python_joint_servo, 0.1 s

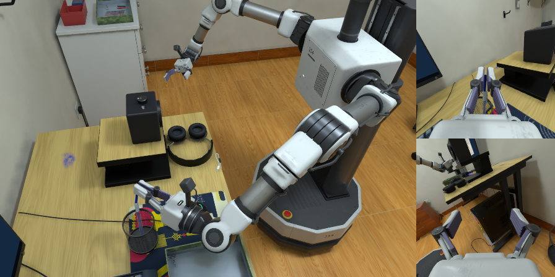R joints 107 40 80 76 -80 42, 616 -359 9, 50 86 -7, 81 -50 -30, 96. L joints 114 31 59 97 -72 -146, 789 386 188, 73 -68 8, -65 -72 -24, 5. Torso joints 479. Camera 733 862 798, -16 -70 -69, -98 21 1
right.servo_j([1.874, 0.705, 1.398, 1.321, -1.394, 0.740])
right.gripper.move(0.096)
left.servo_j([1.981, 0.533, 1.032, 1.689, -1.249, -2.557])
left.gripper.move(0.005)
torso.move(0.479)

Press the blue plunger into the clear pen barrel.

left.servo_j([2.015, 0.533, 1.055, 1.639, -1.183, -2.538])
left.gripper.move(0.000)
